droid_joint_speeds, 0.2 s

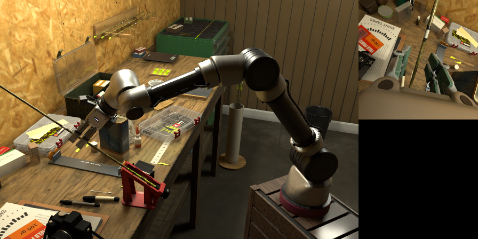R joints 15 31 78 -25 36 39, 977 -407 230, 51 -40 -76, -62 -79 0, 46. Camera 1215 691 852, -43 -78 -46, -88 47 2

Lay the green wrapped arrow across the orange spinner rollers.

[0.00, 0.01, -0.01, 0.00, 0.00, 0.01, 0.95]
